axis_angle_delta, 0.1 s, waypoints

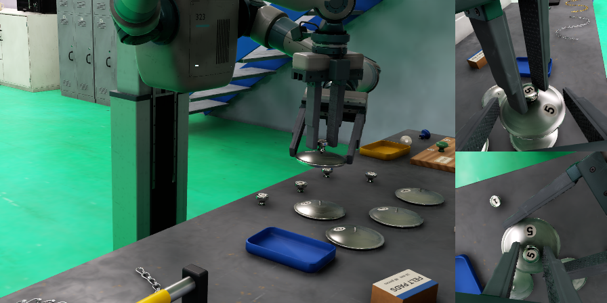R 678 -320 139, 0 0 -100, 41 91 0, 35. L 677 -318 116, 29 -82 -50, -94 -34 0, 97. Camera 1195 -1265 413, -60 76 -27, 78 63 4

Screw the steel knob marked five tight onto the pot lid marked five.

right position: 0.1 0.0 0.0; rotation: 0.00 0.00 1.00 34.5
left position: -0.1 0.0 -0.1; rotation: 0.47 -0.82 0.32 0.5; gripper: 8.8
